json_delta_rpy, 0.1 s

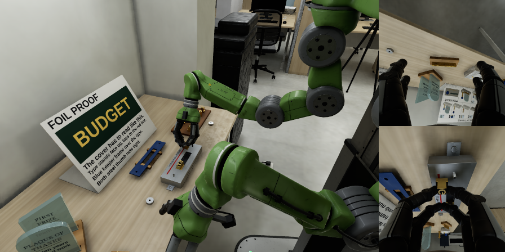R 484 -237 886, 16 44 -89, -94 34 0, 10, tips 19 -12 146, 18 14 146, -18 4 145, -18 -6 145. L 481 227 986, 47 3 -88, -7 100 0, 126, tips 18 74 147, 18 -74 147, -18 -74 147, -18 74 147. Base. Camera 415 487 1478, 5 -82 -57, -100 -6 -1

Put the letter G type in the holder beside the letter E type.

{"right": {"grip": 0.00}}
